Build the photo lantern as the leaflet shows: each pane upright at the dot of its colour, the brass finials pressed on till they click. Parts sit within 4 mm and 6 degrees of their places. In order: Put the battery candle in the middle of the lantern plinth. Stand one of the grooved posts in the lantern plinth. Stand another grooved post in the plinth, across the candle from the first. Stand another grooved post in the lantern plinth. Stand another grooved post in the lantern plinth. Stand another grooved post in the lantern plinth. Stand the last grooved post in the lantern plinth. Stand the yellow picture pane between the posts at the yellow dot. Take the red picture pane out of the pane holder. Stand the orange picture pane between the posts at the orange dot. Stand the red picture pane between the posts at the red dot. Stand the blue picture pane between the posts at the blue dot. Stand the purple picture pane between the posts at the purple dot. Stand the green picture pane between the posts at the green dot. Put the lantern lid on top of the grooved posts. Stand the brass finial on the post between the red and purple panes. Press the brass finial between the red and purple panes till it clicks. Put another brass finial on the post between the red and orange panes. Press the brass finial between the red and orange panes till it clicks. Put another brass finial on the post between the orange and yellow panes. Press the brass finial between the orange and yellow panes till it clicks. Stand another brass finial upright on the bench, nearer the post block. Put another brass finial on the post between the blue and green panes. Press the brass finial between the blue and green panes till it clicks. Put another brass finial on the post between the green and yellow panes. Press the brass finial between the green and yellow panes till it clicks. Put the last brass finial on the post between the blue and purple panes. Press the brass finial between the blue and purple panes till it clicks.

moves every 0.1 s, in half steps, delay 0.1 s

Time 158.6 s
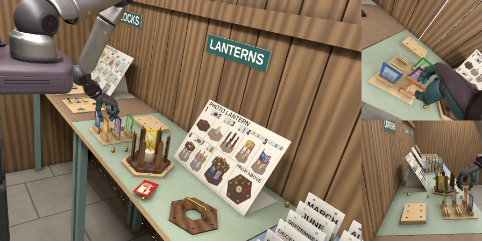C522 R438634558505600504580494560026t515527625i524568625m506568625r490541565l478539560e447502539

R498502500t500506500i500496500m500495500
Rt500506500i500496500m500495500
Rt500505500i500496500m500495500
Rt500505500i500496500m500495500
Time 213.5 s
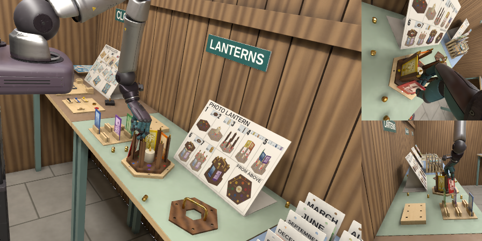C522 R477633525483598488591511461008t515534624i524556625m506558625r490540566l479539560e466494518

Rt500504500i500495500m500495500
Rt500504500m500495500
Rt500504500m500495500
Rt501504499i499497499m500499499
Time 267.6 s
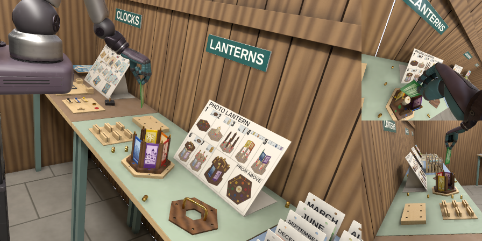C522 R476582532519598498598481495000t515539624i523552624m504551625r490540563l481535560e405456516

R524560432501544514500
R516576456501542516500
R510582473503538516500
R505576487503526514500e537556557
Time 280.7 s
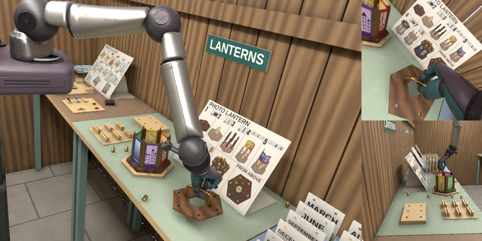C522 R536638450503600504556495583000t516544622i523555624m506552623r490541562l481535560e490517463

R470428541500510500500
R456422564500512500500
R443422582500514502500
R438428590500514502500
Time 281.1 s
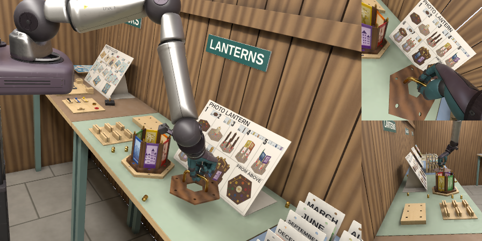C522 R529624461503600504563495578000t516544622i523555624m506552623r490541562l481535560e487501471

R434432594500514502500
R434436594500514502500
R434436594500514502500
R434436594500514502500
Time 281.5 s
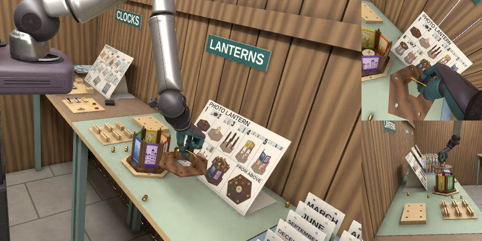C522 R520615476502600503568496573000t516544622i523555624m506552623r490541562l481535560e478485481

R434436594500514502500e431422561
R434438594500514502500
R434438594502514502500
R434440594502514502500
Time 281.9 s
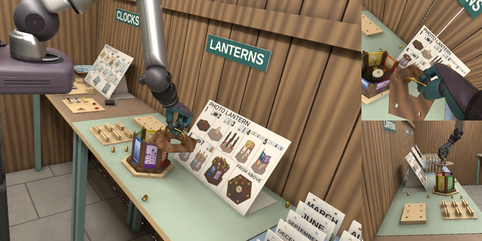C522 R507603494502600504575496566000t516544622i523555624m506552623r490541562l481535560e466472491

R433444597500514502500
R433456597500514502500
R434482594500514502500e429474563
R440514586500514502500e453506579
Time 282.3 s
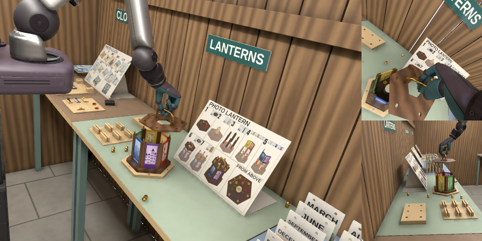C522 R497596509501600504580497560000t516544622i523555624m506552623r490541562l481535560e451463499

R456554564500514502500e489546593
R471582539500512502500e519576593
R485584515
R494568503502504500500
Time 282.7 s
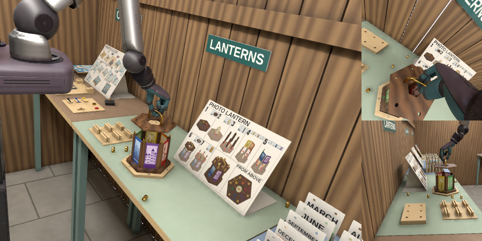C522 R491610518500600504584498554000t516544622i523555624m506552623r490541562l481535560e452473515

R496540498
hold
hold
hold
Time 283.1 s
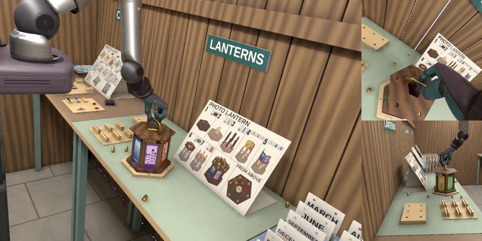C522 R491613518500600504585497553000t516544622i523555624m506552623r490541562l481535560e455478518

hold
hold
R500498496
R501498494
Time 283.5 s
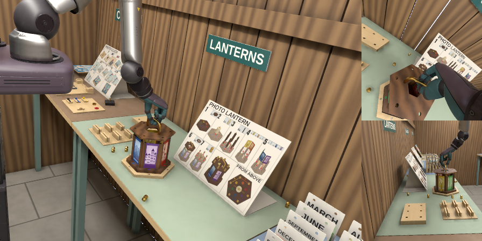C522 R491613518500600504585497553000t516544622i523555624m506552623r490541562l481535560e455478518

hold
hold
hold
hold
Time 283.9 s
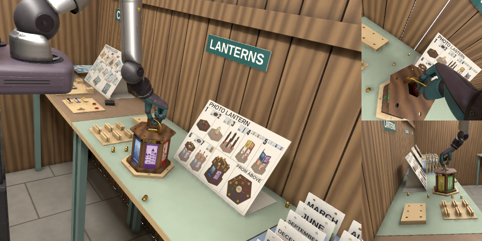C522 R491613518500600504585497553000t516544622i523555624m506552623r490541562l481535560e455478517

hold
R496498496
R494498497500502502500
hold
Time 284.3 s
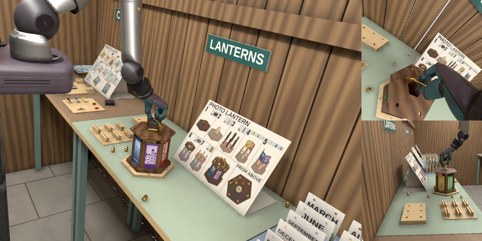C522 R491613518500600504585498553000t516544622i523555624m506552623r490541562l481535560e455478517

hold
hold
R500498496
hold
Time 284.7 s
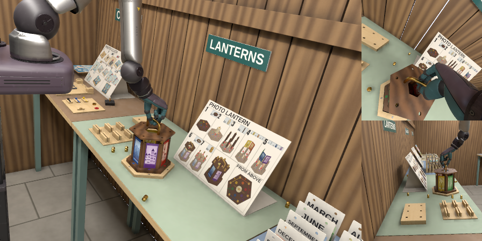C522 R491613518500600504585498553000t516544622i523555624m506552623r490541562l481535560e455478517

hold
hold
hold
hold
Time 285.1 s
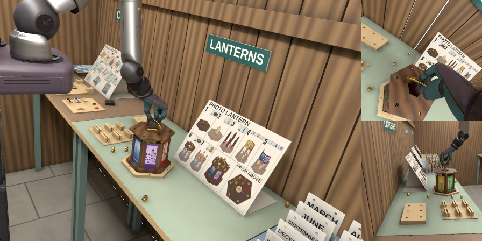C522 R491613518500600504585498553000t516544622i523555624m506552623r490541562l481535560e455478517

hold
hold
hold
hold
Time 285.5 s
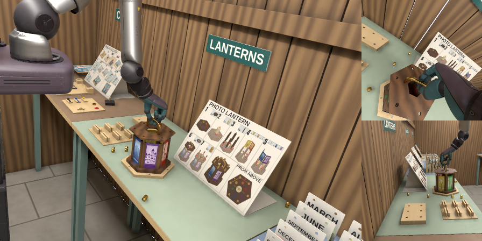C522 R491613518500600504585498553000t516544622i523555624m506552623r490541562l481535560e455478517

hold
hold
R500500498500498500500
R500502498
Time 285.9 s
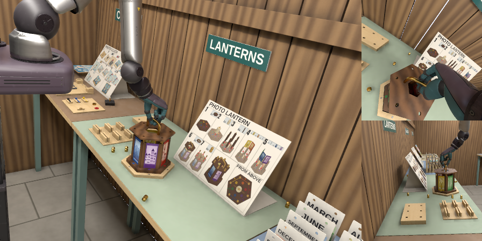C522 R491613518500600504585498553000t516544622i523555624m506552623r490541562l481535560e455478517

R500504498
R498506498
R498506498500500502500
R498508498
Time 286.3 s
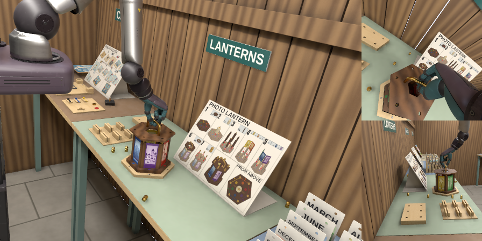C522 R491614518499600504585498553000t516544622i523555624m506552623r490541562l481535560e456479517

R498510496
R498512496
R500512498
R500512498
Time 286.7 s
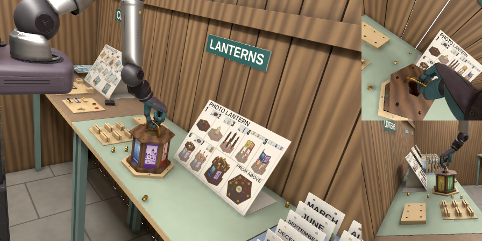C522 R491617518498600504585499553000t516544622i523555624m506552623r490541562l481535560e457481518

R500510498
R500506498
hold
hold
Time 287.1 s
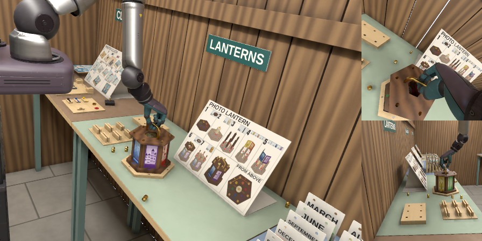C522 R491618518499600504585499553000t516544622i523555624m506552623r490541562l481535560e458483519

hold
Rt499488502i501507501m500510502r500500504l499503500
Rt499478502i501516501m500518502
Rt499479502m500518502l499502501
Rl499501500
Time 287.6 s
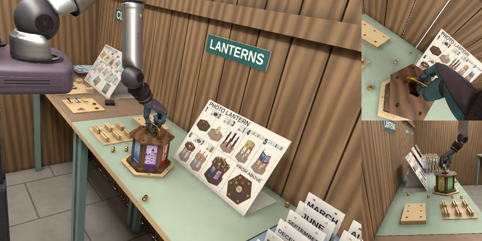C522 R491618518499600504585499553020t515530624i524565625m506565625r490541565l480537560e458483519

hold
Rl500501500
Rl500501500
hold
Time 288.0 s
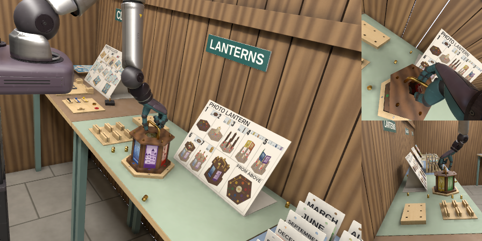C522 R491618518499600504585499553034t515522624i524571625m506571626r490541566l479539560e458483519

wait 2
R498494498
R498478496
R498456496
R500438496
R500432496
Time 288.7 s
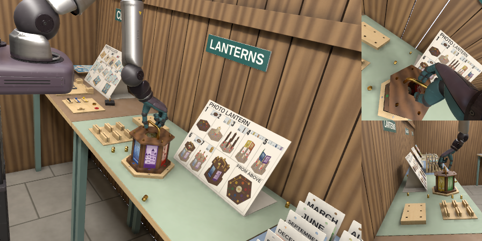C522 R491614518499600504585499553034t515522624i524571625m506571626r490541566l479539560e455477516

R500448498
hold
R498490498
hold
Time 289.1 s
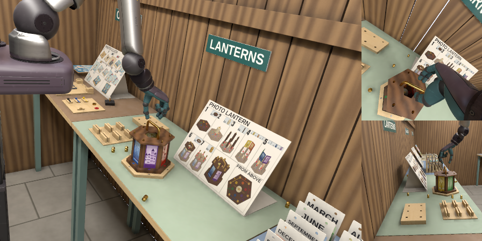C522 R491606518499600504585499553034t515522624i524571625m506571626r490541566l479539560e451470512

hold
hold
Rt500497501i499505501m500497498
Rt500488502i497515502m499484488
Rt500476501i494525501m499476472
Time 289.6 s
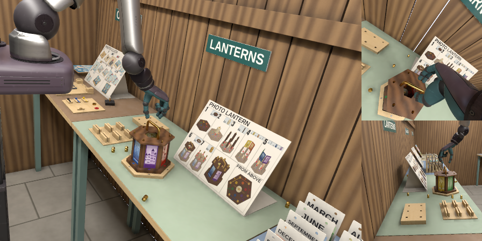C522 R491606518499600504585499553036t515520625i523574626m506569624r490541566l479539560e451470512

Rt500471498i493527498m500477457
Rt500477497i494519496m501490465
Rm501497483
Ri499503499m500499493
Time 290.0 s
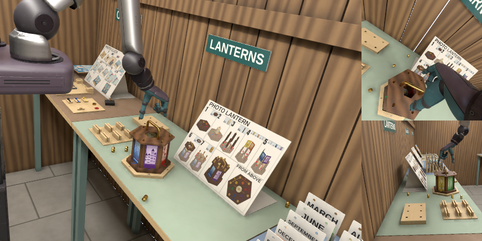C522 R491606518499600504585499553069t515490624i516603625m506544580r490541566l479539560e451470512

Rm500499496
R499500494t501504501i500496500m500500496
R501502472500494498500t501512501i500488501
R503506444500488498500t500514501i500486501e534516477
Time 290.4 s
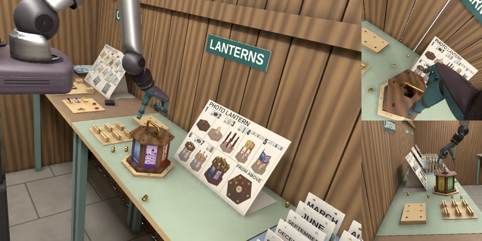C522 R491606518499600504584499553067t515490624i515600625m506544575r490541566l479539560e452470511

R507512407500480498500t500513500i500487500e558522454
R509516381500474498500t500513500i500488500e574530435
R510518365502470498500t500513500i500488500e583536420
R507520361502468498500t500513500i500489500
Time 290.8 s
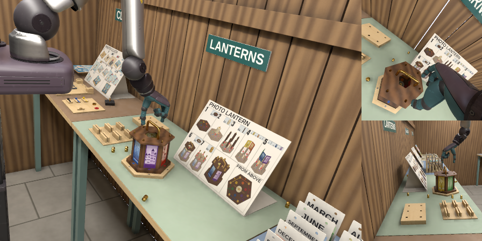C522 R492608502500600503577498563041t515508624i515583625m506544574r490541566l479539560e463475502

R507524361502468498500t500510500i500495500
R505532363500468498500t500503500i500497500
R506548369500468498500t500502500
R505566381500468498500i500496500l500500499
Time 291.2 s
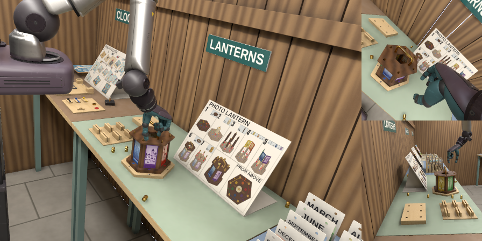C522 R494613478501600504563496577027t515518624i515575625m506544574r490541566l479539560e477484487

R503590403500470498500t501509499i501488498m500500498r500500499l500501498
R501608428500470498500t500503500i500496500m500500499r500500501l500500499
R500624456502470498500t499499500i499503500m500500501e550634455
R498628480502470496500i499507501l500500501
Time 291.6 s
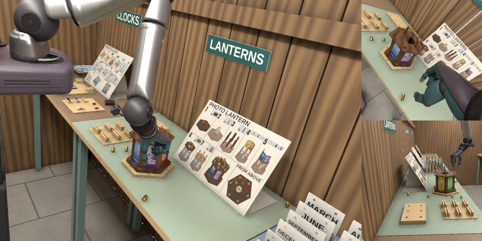C522 R495631461501600505546496589020t516522624i516570625m506544573r490540566l478539559e487505475

R497614494502476496500m500500501
R498588500500484496500t500499500
R498554500500492498500
hold
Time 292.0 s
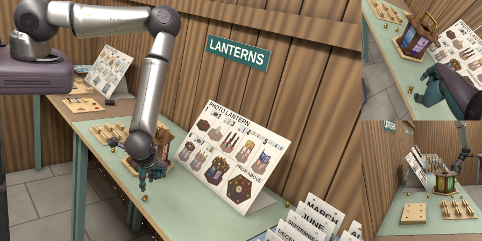C522 R495648461502600505535494593025t515519624i515574626m506544575r490541566l478539560e491521472

R498506500
hold
hold
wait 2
R496498502
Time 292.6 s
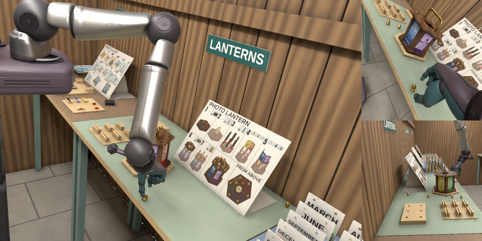C522 R495649461502600505535494594025t515519624i515574626m506544575r490541566l478539560e491522472

hold
hold
R498500500
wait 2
R498516500
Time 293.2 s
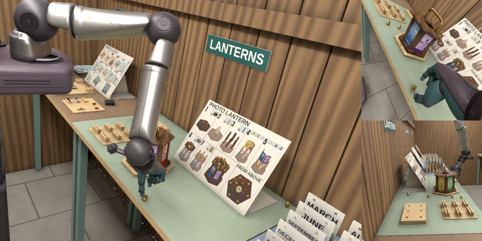C522 R495649461502600505535494594025t515519624i515574626m506544575r490541566l478539560e491522472

R498534500498502500500
R496544500
R498540500
R498528500
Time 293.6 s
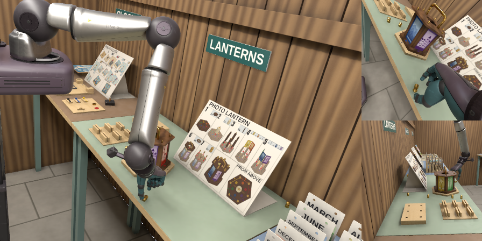C522 R495656461502600505536495593025t515519624i515574626m506544575r490541566l478539560e491528471

hold
hold
hold
hold
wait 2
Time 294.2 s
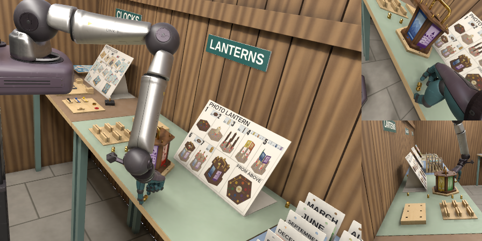C522 R495658461502600504536495593025t515519624i515574626m506544575r490541566l478539560e491529471

Rt500505500i500495500
R498500498
Rt500505500i500494500
Rt500504500i500494500
Rt500503500i500494500
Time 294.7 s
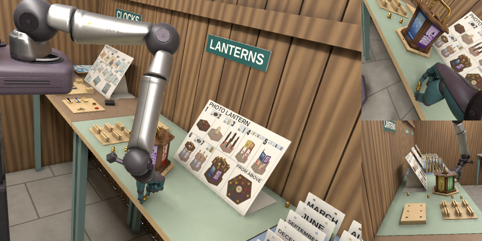C522 R495658461502600504536495593016t515525624i515568626m506544574r490541566l478539560e491529470

Rt500503500i500494500
Rt500504500i500494500
Rt500504500i501494500
Rt500504499i501494498r500500499
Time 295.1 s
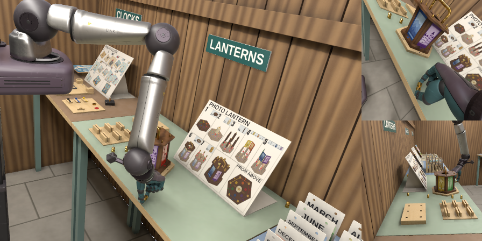C522 R495658461502600504536495593011t515527625i516562626m506544574r490541566l478539560e491529470

Rt501512497i502487495m500500497r500500497l501500498
Rt502520494i503481492
Rt502522493i503481493m500500497r500500497l501500497
Rt502523493i503481493m500500497r500500497
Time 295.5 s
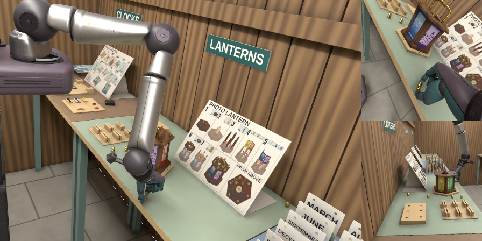C522 R495658461502600504536495593009t515528624i516560625m506544571r490541563l479539557e491529470

Rm500500497l501500498
Rm500500497r500500497l500500498
Rm500500497l500500498
Rl501499501
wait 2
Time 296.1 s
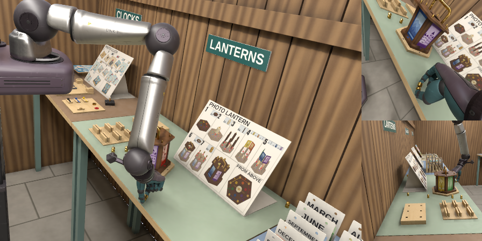C522 R495658461502600504536495593009t515528624i516560625m506544567r491540560l480538556e491529470

Rl501499502
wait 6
R498480500
R498462500
R498450500
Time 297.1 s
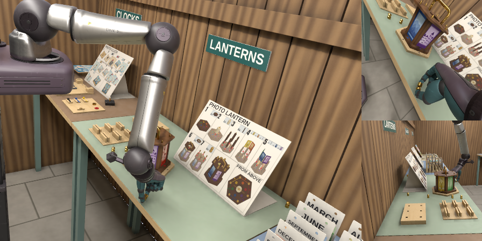C522 R495655461502600504536495593009t515528624i516560625m506544567r491540560l480537557e491527471

R498454500
R498468500
hold
hold
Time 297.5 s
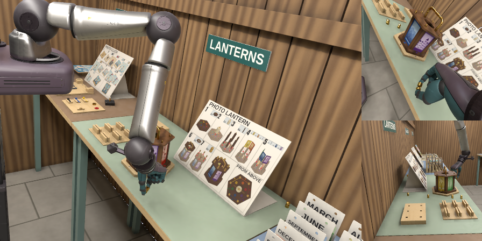C522 R495649461502600504536495593009t515528624i516560625m506544567r491540560l480537557e491522472

hold
R517508510
R534518521
R536530525
R526538518
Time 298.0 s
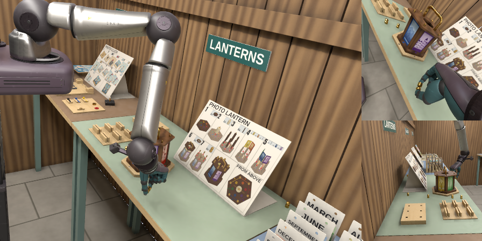C522 R498651463502600504536495593009t515528624i516560625m506544567r491540560l480537557e491523473

R511536507
R502528502
R500516500
hold
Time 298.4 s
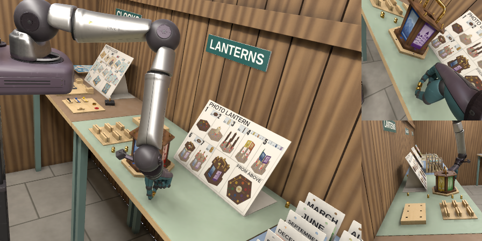C522 R501657465502600504536495593009t515528624i516560625m506544567r491540560l480537557e491528473

hold
hold
Rt502517495i503485495l500499501
Rt501506499i501495499
Rt500499500i500501500l500501500
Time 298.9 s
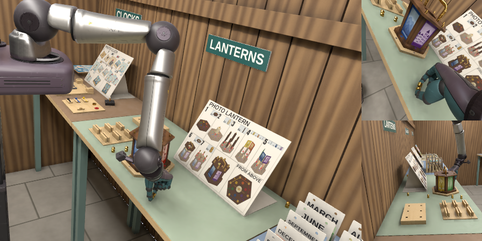C522 R501658465502600504536495593010t515528624i516561626m506544567r491540560l480537558e491528473

Rt500497500i499503500l500501499
Rt500495500i499505500
Rt500489499i499513499m500500502r500500502l500501501
Rt500493500i500511500r500499503
